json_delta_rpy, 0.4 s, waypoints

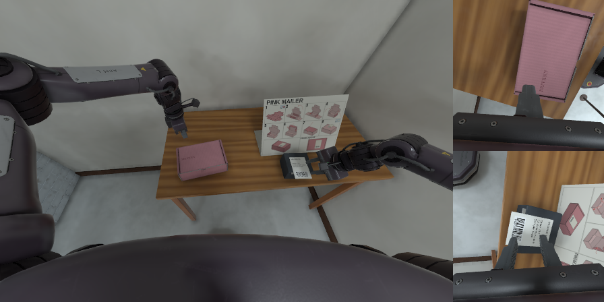R 434 -357 154, 35 20 -92, 87 31 40, 36. L 574 187 194, 2 -5 -100, -94 -34 0, 0. Base. Head 0 55. Camera 129 -2 711, 57 0 -82, 0 -100 0

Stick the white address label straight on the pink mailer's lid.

{"right": {"position": {"x": -0.3, "y": 0.2, "z": 0.2}, "rotation": {"roll": 0.0, "pitch": -0.1, "yaw": 0.0}}, "left": {"position": {"x": -0.5, "y": 0.1, "z": 0.3}}, "base": {"forward": 0.5, "left": -6.2, "turn_left": -6.6}, "head": {"pan": -0.1, "tilt": 0.0}}
